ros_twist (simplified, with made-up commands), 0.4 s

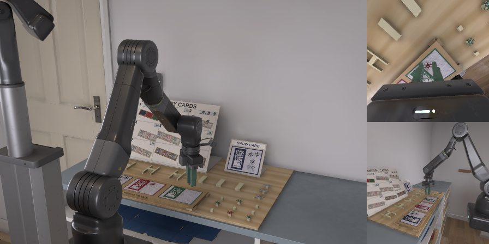R 536 -70 63, 0 0 -100, -63 -78 0, 22. Base. Camera -761 -711 756, 85 44 -30, 46 -89 -2

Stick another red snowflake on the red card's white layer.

twist: {linear: {x: -0.014, y: 0.233, z: -0.022}, angular: {x: -0.01, y: 0.00, z: -0.55}}
gripper: {position: 0.020}
cmd_vel: {linear: {x: 0.000, y: 0.000}, angular: {z: 0.000}}
